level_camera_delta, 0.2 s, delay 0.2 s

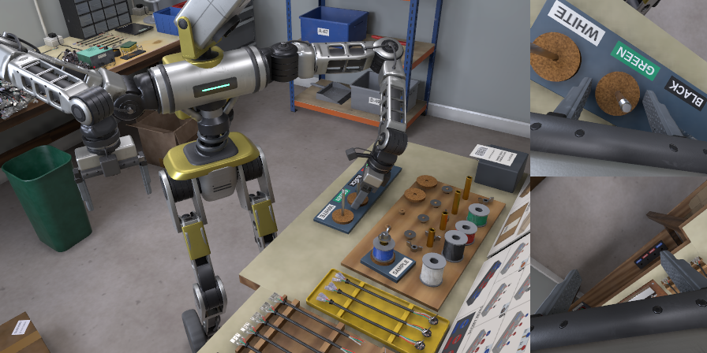R -347 577 805, 0 100 0, 92 0 40, 110. L 210 841 1103, -38 92 12, 29 -1 96, 72. Base. Camera 868, -4 56 83, 100 7 0

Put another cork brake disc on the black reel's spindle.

L534482499500500500500 B500500500
